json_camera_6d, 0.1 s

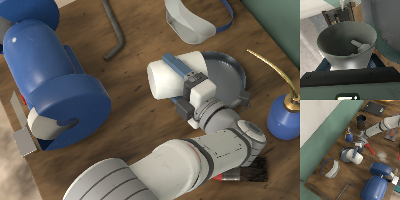R 39 -56 950, -61 -61 50, 0 63 78, 83. Camera 915, -9 -45 -89
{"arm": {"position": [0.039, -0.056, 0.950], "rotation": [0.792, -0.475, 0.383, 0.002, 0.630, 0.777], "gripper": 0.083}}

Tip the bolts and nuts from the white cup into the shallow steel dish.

{"arm": {"position": [0.042, -0.061, 0.948], "rotation": [0.799, -0.419, 0.431, -0.077, 0.639, 0.765], "gripper": 0.073}}
